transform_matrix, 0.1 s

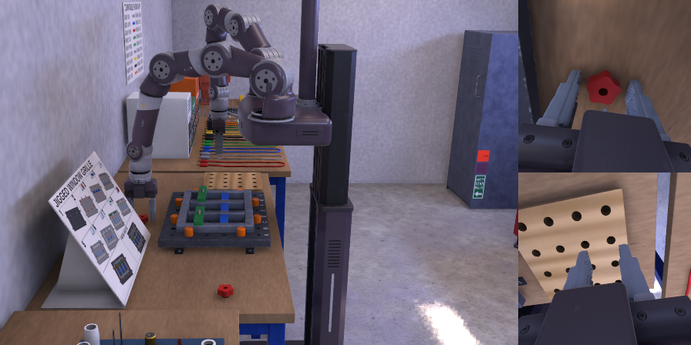R 224 -411 127, 0 0 -100, 0 -100 0, 35. L 456 41 21, 1 0 -100, 100 0 1, 56. Base. Camera 161 1751 692, -4 -96 -29, -100 4 2
right matrix: 1.000 0.005 -0.001 0.224 0.005 -1.000 0.000 -0.411 -0.001 0.000 -1.000 0.127; gripper: 0.035
left matrix: 0.004 1.000 0.007 0.456 1.000 -0.004 0.005 0.041 0.005 0.007 -1.000 0.021; gripper: 0.056
base: 0.000 0.000 0.000

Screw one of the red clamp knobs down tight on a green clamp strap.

right matrix: 1.000 0.004 -0.002 0.224 0.004 -1.000 0.000 -0.411 -0.002 0.000 -1.000 0.127
left matrix: 0.004 1.000 0.009 0.456 1.000 -0.004 0.004 0.041 0.004 0.009 -1.000 0.016
